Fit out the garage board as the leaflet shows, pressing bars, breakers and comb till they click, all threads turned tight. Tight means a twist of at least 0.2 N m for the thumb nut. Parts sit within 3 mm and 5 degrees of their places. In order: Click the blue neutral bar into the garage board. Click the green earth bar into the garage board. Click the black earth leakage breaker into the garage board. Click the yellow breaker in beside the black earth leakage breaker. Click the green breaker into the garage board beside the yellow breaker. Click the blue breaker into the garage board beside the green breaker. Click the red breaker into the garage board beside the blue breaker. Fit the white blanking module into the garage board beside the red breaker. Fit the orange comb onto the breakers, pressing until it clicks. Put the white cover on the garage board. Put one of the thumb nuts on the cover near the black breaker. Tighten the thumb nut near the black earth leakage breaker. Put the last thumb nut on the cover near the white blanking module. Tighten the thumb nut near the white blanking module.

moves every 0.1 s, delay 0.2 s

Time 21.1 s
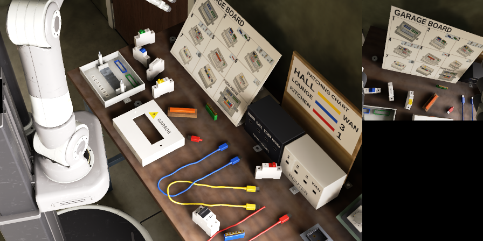C552 R479775592564573523559473424152t500408676i530590678m500590678r470590678e421707480

hold
Ri500503499r500503499
Ri500513494r500513494
Ri500521490r500521490
Ri500528482r500528482
Ri500521485r500521485
Ri500512490r500512490
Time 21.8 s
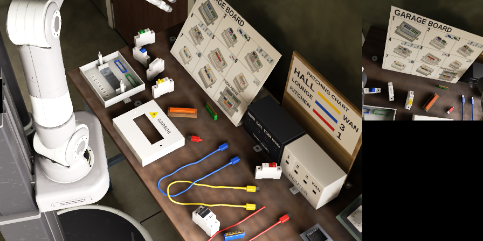C552 R479775592564573523559473424152t500408676i530606671m500590678r470606671e421707480

hold
Ri500508494r500508494
Rt500501500i500507494m500499500r500507494
R502500495500499500500t500509500m500491500
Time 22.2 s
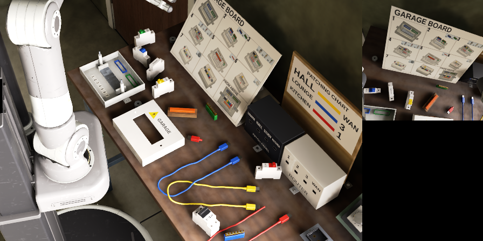C552 R479775592564573523559473424152t500407676i530618663m500590678r470618663e421707480

R505500486500497501500t500512500m500488500
R513499475500495502500t500511500m500489500
R523499466501492503500t500509499m500490499
R530499459501490504500t500508499m500489499
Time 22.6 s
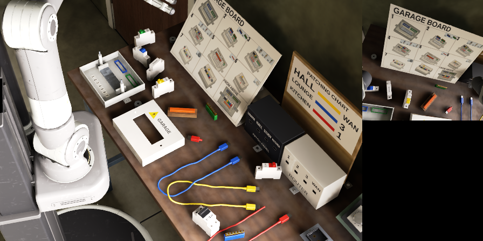C552 R480775590563573525561473425144t500414677i530624658m500582679r470624658e419707477

R534499455500489504500t500507500m500489500
R532499458500490504500t500507500m500488500
R527500465499491503500t500507500m500488500
R517501478499495502500t500507500m500488500
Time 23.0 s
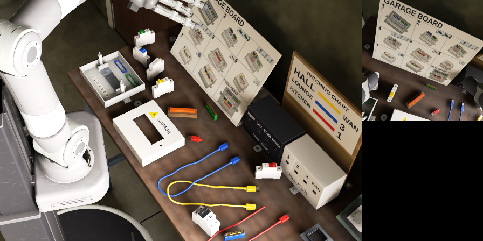C552 R492775573555576534572477435121t500425676i530624657m500569678r470624657e412708461

Rt500508500m500490500
Rt500508500m500495500
R500500500t500509500m500496500
Rt500509500
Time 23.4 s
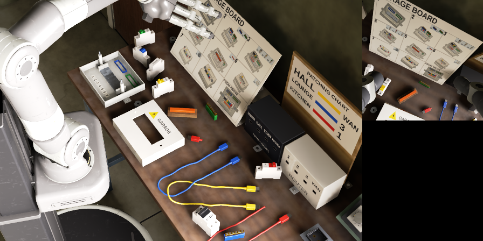C552 R500775563549578538578479441098t500433676i530624657m500554678r470624657e411709455

Rt500506500m500499500
Rt500510500i500498501m500480498r500498501
R500500500500499500500t500502500i500500499m500499500r500500499
R504500496500498500500t500502499i500501499m500502500r500501499e493500504
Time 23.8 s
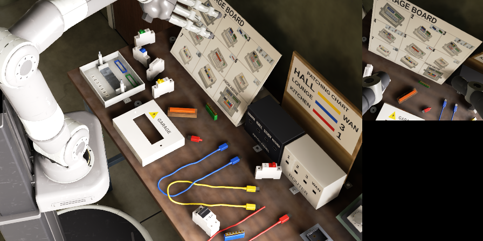C552 R500775563550578538578479441088t500441676i530624657m500552678r470624657e411709455

R509500492500498501500t500503500m500508501e489500508
R514500488500497501500t500502499m500505500e490500509
R519500483500495501500t500501500e493500506
R521500479500494502500m500502500e498500503
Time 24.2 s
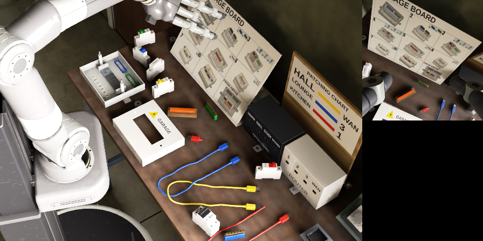C552 R502775561548579539579479443082t500444676i530625656m500550678r470625656e408709457

R521499477500494502500
R525499467499493502500
R529499453499491503500
R530500443499489504500
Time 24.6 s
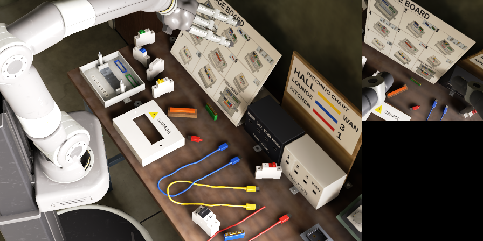C552 R512775551542580543585481451083t500446676i530625657m500552678r470625657e407709458

R530500438499488504500
R529506437498488503500
R527515436498489503500
R523524439498490503500
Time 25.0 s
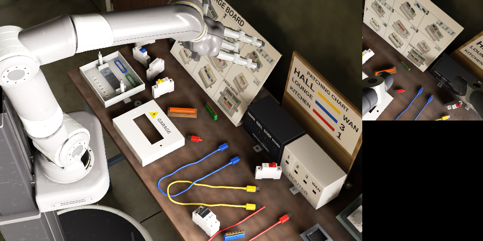C552 R524775529531582548592486464083t500446676i530625657m500552678r470625657e412708456

R518532446498491503500
R515535451498492502500
R513536453498492502500
R512537453498492502500
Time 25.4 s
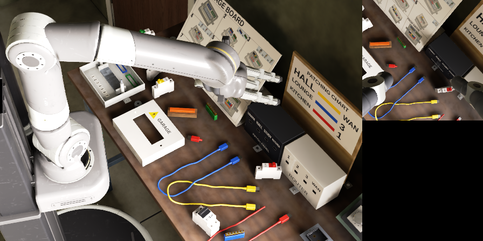C552 R534787499518585550598490481083t500446676i530625657m500552678r470625657e423707465

R511537454497493502500
R510538453497492502500
R509540450498491502500e560522514
R508543448498491502500e560526503
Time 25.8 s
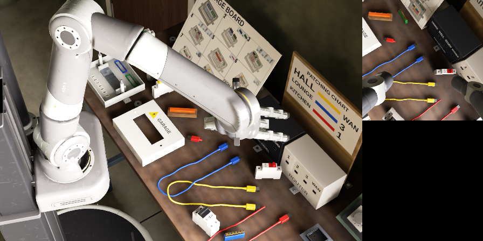C552 R539803479509586549600493493083t500446676i530625657m500552678r470625657e444710481

R507547445497491502500e558529491
R505550443497490502500e556533482
R500552448497490502500
R495554456497492502500
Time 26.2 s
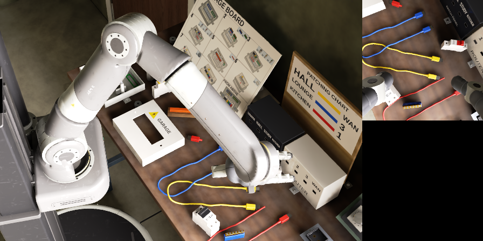C552 R542823455499588548600497508083t500446676i530625657m500552678r470625657e471721482

R494552472498495501500
R497549487498497500500e524524494
R499538497e517518501
R500524500e509510502
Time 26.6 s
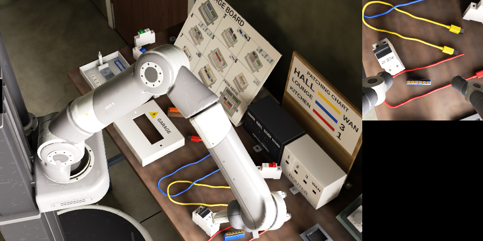C552 R541847438491588546598500519083t500446676i530625657m500552678r470625657e490735472

R499510500e504504502
hold
hold
hold
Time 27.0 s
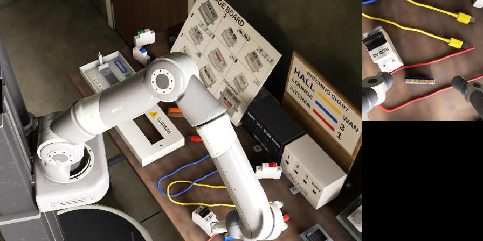C552 R540857437491589545598500520083t500446676i530625657m500552678r470625657e495741472

R499523498t500503500m500497500
R497543496t500512500m500488500
R498535497
R499514499500501499500t500512500m500488500
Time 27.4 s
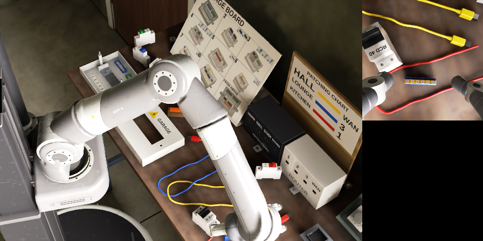C552 R540863437491589544598500520081t500446676i530625657m500551678r470625657e497743472

Rt500512500m500488500
Rt500502500i500499501m500496500r500499501
Rt500506499i500496504m500491498r500495504
R500500500t500508498i500493506m500487497r500493506
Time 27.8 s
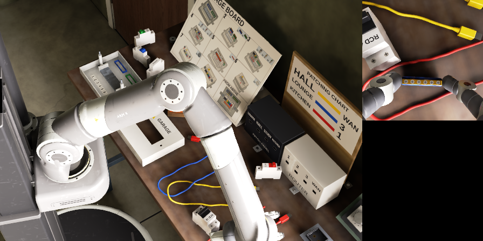C552 R540870437492589545598499519054t500460676i530625657m500537678r470625657e500748470

Rt500510498i500493506m500485496r500493506
Rt500511498i500492506m500485497r500492506
Ri500492506r500492506
Ri500492506r500492506
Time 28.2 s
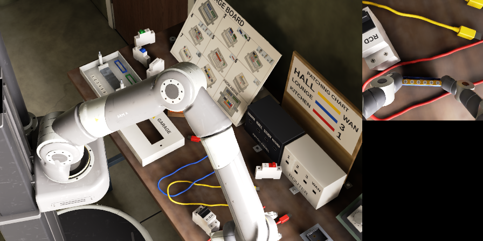C552 R540870437492589544598499519052t500460676i530619662m500535678r470619662e500748470

Ri500492505r500492505
Ri500492505r500492505
R500499500i500493505r500492505
R500493500i500492504r500492505
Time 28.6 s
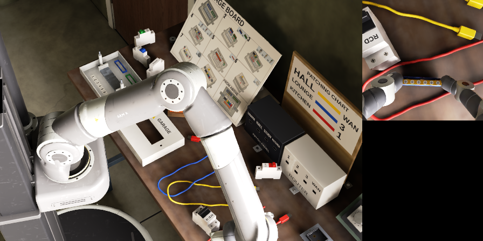C552 R540870437492589544598499519051t500461676i530610668m500535678r470610668e500748470

R500484501i500495503r500493504e495493504
R501469502500499500500i500500499r500496502e489486506
R501458506500497501500i500498501e483479507
R503454517500493501500r500499500e480476511
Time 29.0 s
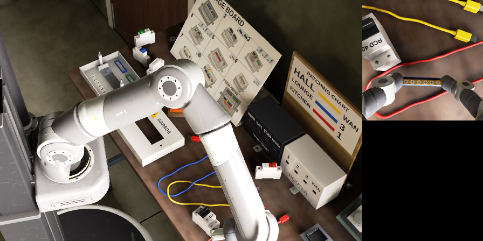C552 R540866437492589545598499519051t500461676i530601674m500535678r470601674e499746471

R504458530500489500500i500495502m500485496r500498500e480478515
R500471543500485500500e480481520
R493484552501483501500r500497501e482485523
R490494556501483501500i500497501e483488525
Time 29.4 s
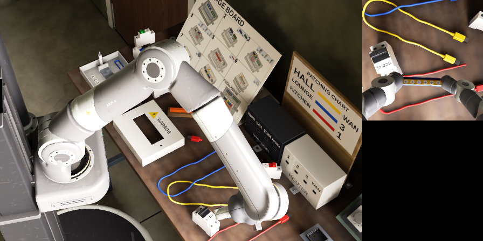C552 R541846446487590543595499531051t500461676i530598675m500535678r470597675e490736476

R489498559500483501500e484490525
R487500562500482500500e483490525
R485500563500482500500e482491525
R482500565500483501500e481492524
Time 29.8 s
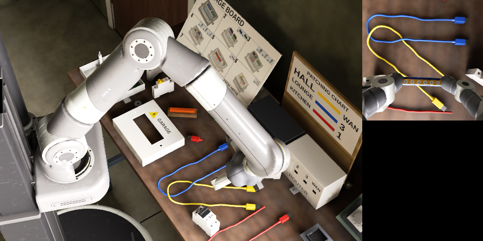C552 R536843472475589537583500556051t500461676i530595676m500535678r470595676e482729487

R480500568501483500500e479493523
R476500568501483500500e478493523
R472499568500483500500
R470499568500483500500
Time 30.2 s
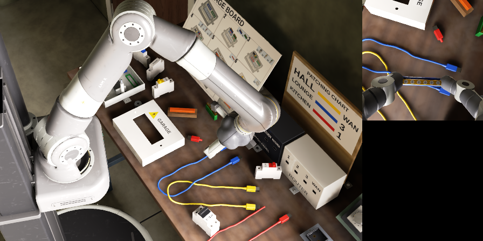C552 R527843502466589530565499576051t500461676i530595676m500535678r470595676e473726498

R466500568500483501500
R463500566500483501500e479499521
R460500564501483500500e478499521
R458499561501483500500
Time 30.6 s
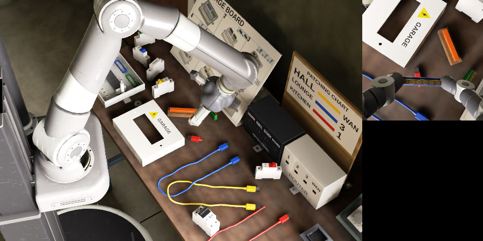C552 R513843532459589519542501591051t500461676i530595676m500535678r470595676e463723507

R457499557501483500500
R457500554501483500500
R456500551500483500500e483505519
R456500547500483500500e483506520
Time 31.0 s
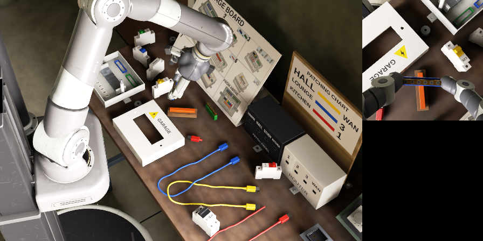C552 R496843555456589509520500598051t500461676i530595676m500535678r470595676e454723516

R456500545501483501500e485507519
R458500542501483501500
R460500540500483500500
R460500537500483500500
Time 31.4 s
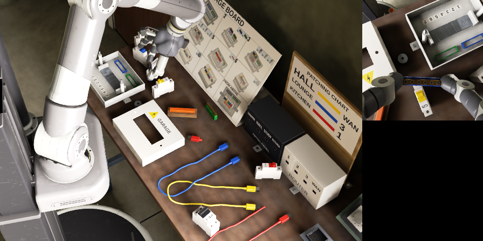C552 R474843579455589495490500599051t500461676i530595676m500535678r470595676e447726525

R461501536501483500500
R464507537501484500500
R468516537501484501500e490524530
R475528534500486501500
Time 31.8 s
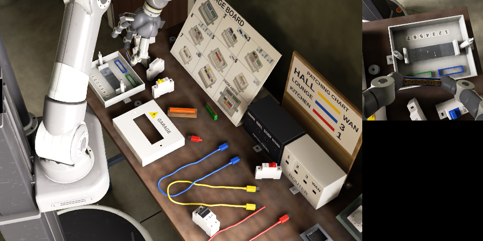C552 R456844596459589483463501593051t500461676i530595676m500535678r470595676e442731533

R482536529500490500500
R491531517501495500500
R498520506
R501509500
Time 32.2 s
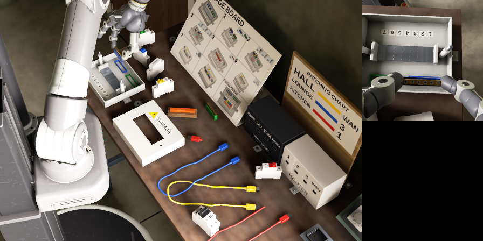C552 R447855609462589475447501585051t500461676i530595676m500535678r470595676e439744547

hold
R500500500
hold
R501501499t500514497i500502499m500479495r500502499
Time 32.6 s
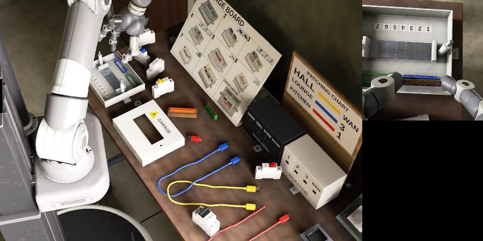C552 R446861611462589476446500584051t500461676i530595676m500535678r470595676e439747550

R502509498500500501500t500526492i500506498m500462486r500505498
R502516498500501502500t500539485i500505498m500445472r500504498
R502516499i500501500r500501500
R501510499i500497501m500446473r500498501
R500506499t500536487m500447475r500497502
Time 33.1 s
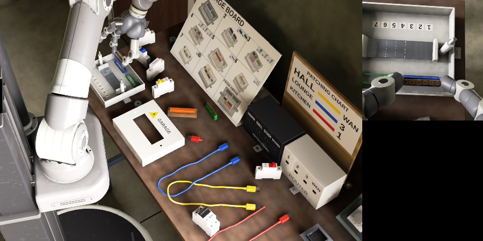C552 R446864610461589476447499585049t500462675i530600674m500534678r470599674e441749551

R500506499t500535487i500497501m500448475r500497501
R500507500i500498501m500449476
R500508500t500534488
R500510500m500450477r500499500
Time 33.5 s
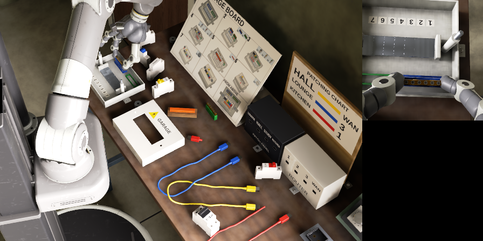C552 R447868610460589476447499585049t500463675i530596675m500535678r470596676e442751552

R500513500
R500513500
hold
Rt500535487m500449476
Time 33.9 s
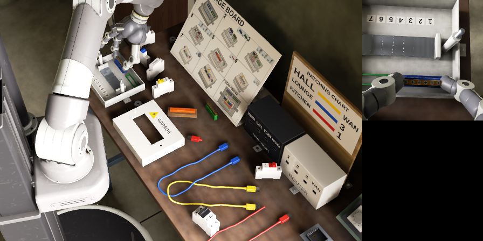C552 R447869610460588476447499585049t500462675i530595676m500534677r470594676e442752552

hold
R500511500t500528491m500459484
R500505499t500510498m500485497
R500499499t500501500m500500501
R500498500t500501500m500499500
Rt500501500
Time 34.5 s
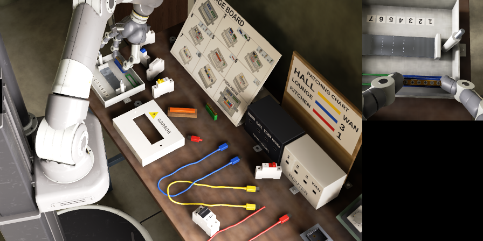C552 R447869610460589476447499585050t500462675i530595676m500535677r470594676e442752552

R500499500t500503500i500529482m500494499r500530482
Rt500508499i500523486m500486497r500524486
Rt500514497i500512493m500478494r500513493
Rt500516496i500493504m500476493r500493505
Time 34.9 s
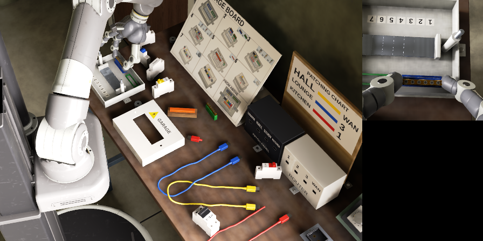C552 R447869610460589476447499585053t500460676i530608670m500536678r470607670e442751552

R500500499t500508499i500495504m500488498r500494504e497501502
R500502499t500499500i500502499m500501500r500501499
R500502500t500498500m500502500
Rt500496500i500503498m500504500
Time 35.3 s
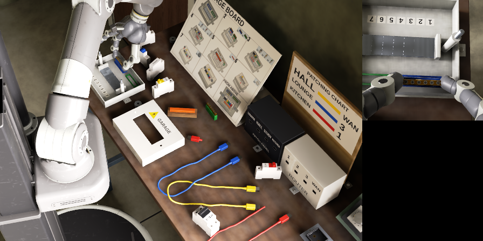C552 R447869610460589476447499585050t500461675i530610668m500535678r470610668e441751552

R500500500m500503500
R500497500t500497500
R500490500
R500481500t500499500i500505496m500502500r500505496
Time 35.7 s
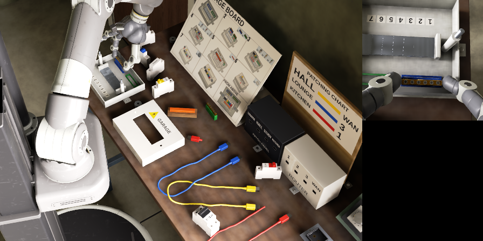C552 R446869610460589476447499585058t500458676i530614666m500539678r470614665e441751552

R500481500i500508494r500508494
Ri500508493r500509493
R500499500i500506495
Ri500504497
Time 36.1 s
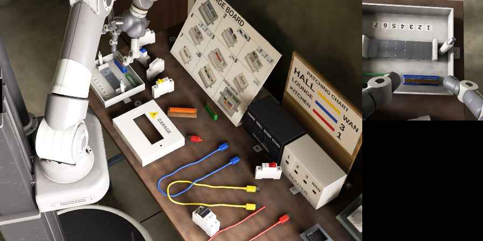C552 R446862610460589476447499585060t500457676i530618663m500540678r470618663e441748550

Rr500502498
R500496499t500492500m500509500
R501489499t500489500i500501499m500512500
R508479494502500498500
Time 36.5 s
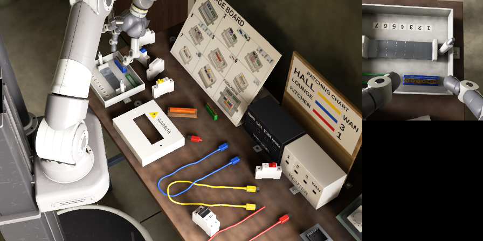C552 R446862610460589476447499585061t500457676i530624658m500541678r470624658e441748550

R519469486504500495500
R531469476505501491500m500502500e493467472
R541480469506501488500e493467469
R546490467507500487500e496471469
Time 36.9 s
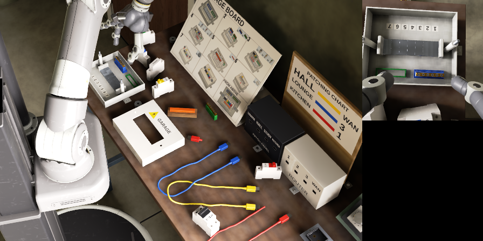C552 R453852606465592480447498585082t500447676i530623658m500552678r470624657e440741544

R550496466508501487500e498475471
R550499466508501486500
R549499467507501486500
R550499467507501486500
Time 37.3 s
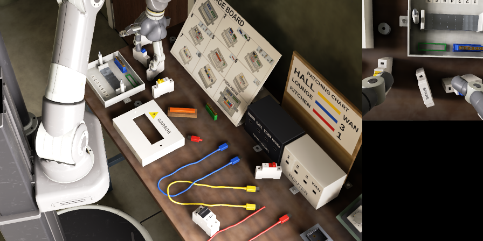C552 R474848591483598492448498586083t500446676i530623658m500552678r470624657e438727530

R550500466507501485500
R548500464508501485500
R547500463508501485500
R546502462507501486500
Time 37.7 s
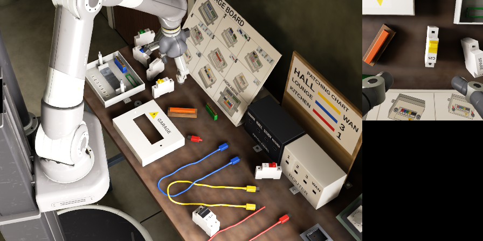C552 R497848577505600504450499586083t500446676i530623658m500552678r470624657e439720519

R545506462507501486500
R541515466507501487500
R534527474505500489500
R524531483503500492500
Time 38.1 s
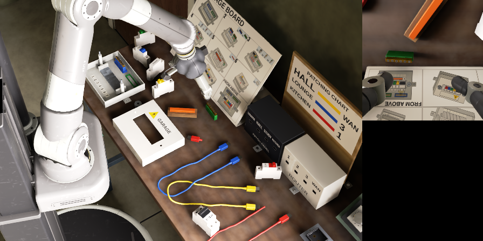C552 R518850560525596515451499587083t500446676i530623658m500552678r470624657e441716509

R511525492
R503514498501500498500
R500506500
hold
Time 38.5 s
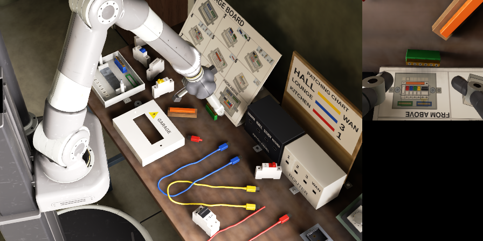C552 R526861554534592519451500587083t500446676i530623658m500552678r470624657e450718509

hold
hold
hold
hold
